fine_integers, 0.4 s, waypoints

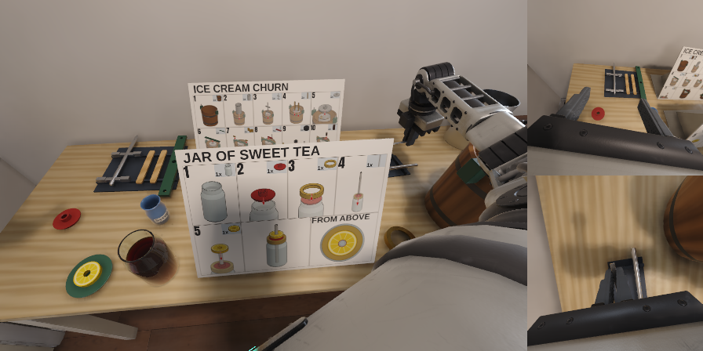R 349 -692 95, -6 -24 -97, -96 28 -1, 7. L 578 291 331, 63 -46 -62, -59 -81 0, 85. Base. Head -29 49. Camera 108 -38 537, 57 -32 -76, -48 -88 0
34932,-69225,9472,17624,-23573,2315,672,57753,29072,33139,24782,-8134,12005,8458,0,0,0,-5047,8600

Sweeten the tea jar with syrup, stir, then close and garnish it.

34323,-71262,3118,16980,-23972,2106,0,57751,29069,33142,24780,-8135,12006,8458,-1,1,1,-5044,8598
